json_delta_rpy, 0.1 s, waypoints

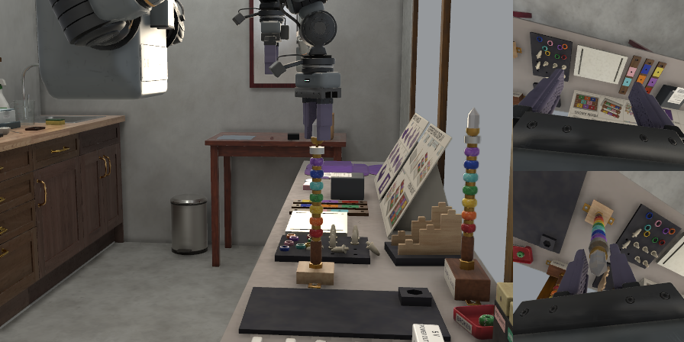R 416 20 1106, 1 0 -100, -57 82 -1, 33. L 295 445 1233, 0 0 -100, 0 100 0, 94. Base. Camera 409 -1334 1242, -9 98 -15, 100 9 0

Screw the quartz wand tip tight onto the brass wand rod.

{"right": {"position": {"x": 0.4, "y": -0.6, "z": 1.0}, "rotation": {"roll": -0.2, "pitch": 0.3, "yaw": 36.6}}, "left": {"position": {"x": 0.0, "y": 0.0, "z": 0.4}}, "base": {"forward": -0.2, "left": -0.1, "turn_left": 0.0}}
